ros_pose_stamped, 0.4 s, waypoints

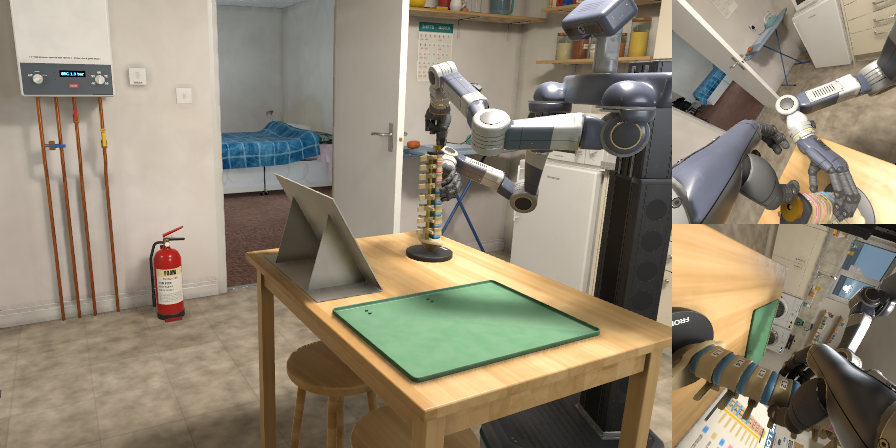R 419 -205 936, 72 58 -37, -63 78 0, 41, tips 15 19 124, 21 74 125, 4 75 125, -12 74 122, -28 73 109. L 403 -242 1098, 0 0 -100, 18 98 0, 47, tips 15 -20 124, 24 -82 125, 7 -82 125, -10 -40 66, -22 -39 59. Base. Camera 822 1497 1275, -5 -97 -25, -100 5 1
right_pose: {position: {x: 0.4189, y: -0.2046, z: 0.9356}, orientation: {x: -0.275, y: 0.782, z: 0.185, w: 0.529}}
right_gripper: {position: 0.0410}
right_thumb: {thumb_x: 0.0151, thumb_y: 0.0188, thumb_z: 0.1242}
right_index: {index_x: 0.0207, index_y: 0.0742, index_z: 0.1253}
right_middle: {middle_x: 0.0039, middle_y: 0.0752, middle_z: 0.1254}
right_ring: {ring_x: -0.0125, ring_y: 0.0740, ring_z: 0.1216}
right_little: {little_x: -0.0276, little_y: 0.0733, little_z: 0.1091}
left_pose: {position: {x: 0.4033, y: -0.2425, z: 1.0976}, orientation: {x: 0.088, y: 0.996, z: -0.001, w: 0.000}}
left_gripper: {position: 0.0473}
left_thumb: {thumb_x: 0.0145, thumb_y: -0.0196, thumb_z: 0.1237}
left_index: {index_x: 0.0243, index_y: -0.0819, index_z: 0.1252}
left_middle: {middle_x: 0.0068, middle_y: -0.0819, middle_z: 0.1250}
left_ring: {ring_x: -0.0099, ring_y: -0.0402, ring_z: 0.0657}
left_little: {little_x: -0.0216, little_y: -0.0393, little_z: 0.0591}
base: {forward: 0.0000, left: 0.0000, turn_left: 0.000}

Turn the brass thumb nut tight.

right_pose: {position: {x: 0.4191, y: -0.2050, z: 0.9356}, orientation: {x: -0.273, y: 0.782, z: 0.186, w: 0.528}}
right_gripper: {position: 0.0265}
right_thumb: {thumb_x: 0.0169, thumb_y: 0.0462, thumb_z: 0.1167}
right_index: {index_x: 0.0206, index_y: 0.0581, index_z: 0.1214}
right_middle: {middle_x: 0.0041, middle_y: 0.0662, middle_z: 0.1230}
right_ring: {ring_x: -0.0126, ring_y: 0.0701, ring_z: 0.1209}
right_little: {little_x: -0.0275, little_y: 0.0720, little_z: 0.1090}
left_pose: {position: {x: 0.4248, y: -0.2226, z: 1.0952}, orientation: {x: 0.085, y: 0.996, z: 0.000, w: -0.002}}
left_gripper: {position: 0.0573}
left_thumb: {thumb_x: 0.0168, thumb_y: -0.0091, thumb_z: 0.1246}
left_index: {index_x: 0.0243, index_y: -0.0821, index_z: 0.1252}
left_middle: {middle_x: 0.0067, middle_y: -0.0820, middle_z: 0.1250}
left_ring: {ring_x: -0.0099, ring_y: -0.0402, ring_z: 0.0651}
left_little: {little_x: -0.0209, little_y: -0.0391, little_z: 0.0583}
base: {forward: -0.0001, left: 0.0000, turn_left: 0.000}
